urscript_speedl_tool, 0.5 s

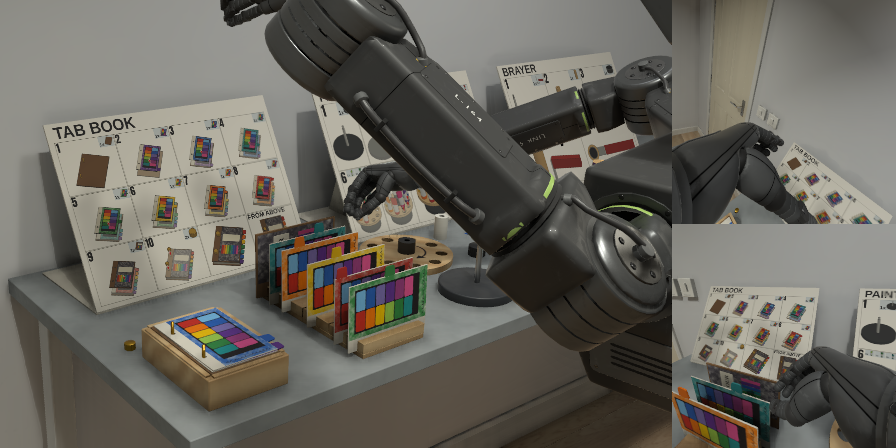R 54 510 1440, -57 75 -34, -62 -13 77, 10, tips 12 28 104, 17 51 106, 4 51 105, -11 52 102, -23 53 91. L -80 153 1220, -15 53 83, 98 0 18, 81, tips 13 10 103, 18 -89 104, 3 -90 105, -11 -90 102, -24 -88 86. Base. Camera 643, 2 35 94, 100 -4 0

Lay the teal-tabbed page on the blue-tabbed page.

speedl(in_tool([0.001, -0.004, 0.072, 0.01, 0.01, 0.01]), a=5) # right
rq_move(245) # right
set_thumb([-0.001, 0.008, 0.000]) # right
set_index([0.002, -0.012, -0.002]) # right
set_middle([0.000, -0.008, 0.000]) # right
set_ring([0.000, -0.009, 0.000]) # right
set_little([0.000, -0.008, 0.000]) # right
speedl(in_tool([0.000, 0.000, 0.000, 0.00, 0.00, 0.00]), a=5) # left
rq_move(0) # left
set_thumb([0.000, 0.000, 0.000]) # left
set_index([0.000, 0.000, 0.000]) # left
set_middle([0.000, 0.000, 0.000]) # left
set_ring([0.000, 0.000, 0.000]) # left
set_little([0.000, 0.000, 0.000]) # left
set_base([0.000, 0.000, 0.000])
